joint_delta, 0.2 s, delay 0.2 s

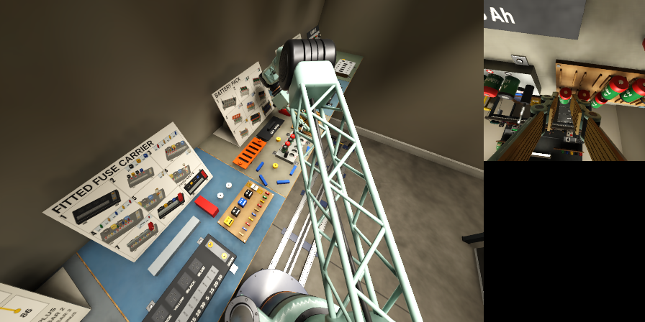R joints -37 68 55 -40 95 -41, 848 357 896, -1 -81 -59, 100 -2 0, 29. Torso joints 92. Base. Camera 41 252 1513, 50 34 -80, 57 -82 0

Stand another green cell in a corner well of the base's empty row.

R500503499501498502500 B500500500
